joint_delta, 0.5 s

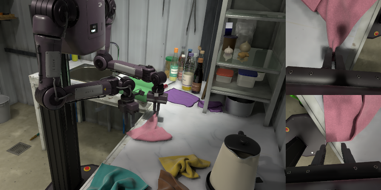R joints -2 15 -59 101 24 -88 -23, 300 -8 70, 10 -6 -99, 85 -51 12, 38. L joints -7 2 -7 95 -22 -88 -60, 404 162 62, 0 0 -100, -100 -1 0, 6. Torso joints 882. Camera 589 -929 676, -22 88 -42, 96 26 5

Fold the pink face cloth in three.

R517455477421511531537500 L500500500500500500500501
